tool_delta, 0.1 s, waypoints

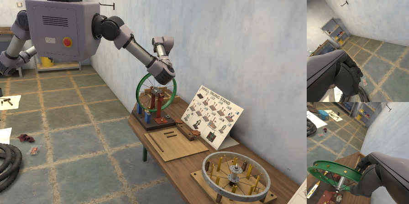R 69 486 1552, 5 99 -12, -32 13 94, 45, tips 15 17 124, 23 76 126, 5 77 125, -11 40 67, -27 38 59. L -733 509 1705, 0 100 0, 17 0 -99, 0, tips 21 -44 81, 20 -47 125, 5 -44 74, -11 -40 66, -27 -38 60. Base. Camera 871, 3 42 90, 100 -6 0

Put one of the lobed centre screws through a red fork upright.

R500497478499500500501t500499500i500500500m500500500r500500499l500500500 L500500500500500501500t500500500i500499500m500500500r500500500l500501500 B501500500
